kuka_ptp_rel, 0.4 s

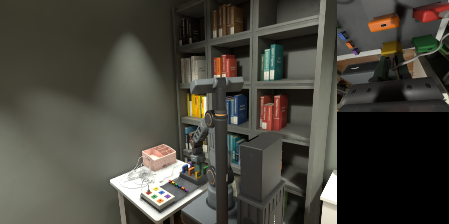R joints 25 -1 137 -2 49 -23, 305 -121 125, -9 1 -100, -1 -100 -1, 25. Torso joints 401. Base. Camera -495 832 762, 74 -65 -18, -67 -74 -6

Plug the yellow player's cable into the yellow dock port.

PTP_REL {A1 0.00, A2 -6.48, A3 -4.22, A4 0.30, A5 10.70, A6 -0.53}
